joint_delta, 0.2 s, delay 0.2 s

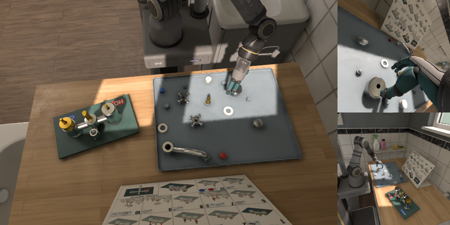R joints -33 20 26 119 -53 63 131, 343 239 908, 1 0 -100, 78 -63 0, 59, tips 12 3 104, 20 75 106, 5 75 106. Torso joints 537. Base. Camera 747 -16 1600, -42 0 -91, 7 100 -3

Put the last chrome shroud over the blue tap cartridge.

R470537504483493516541501t500499500m500500500 B500500500
